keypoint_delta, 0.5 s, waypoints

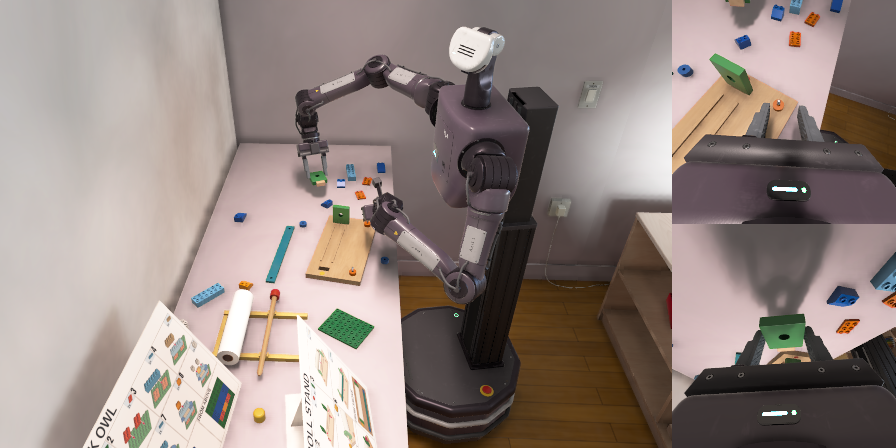R -80 1104 1787, 15 86 -48, 95 0 30, 56. L 117 1090 1502, -16 68 72, 97 0 22, 40. Base. Camera 1177, 0 60 80, 100 1 0

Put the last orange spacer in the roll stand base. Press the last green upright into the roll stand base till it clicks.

R500500500509500502491500498 L500500500499499500499499500 B526562403
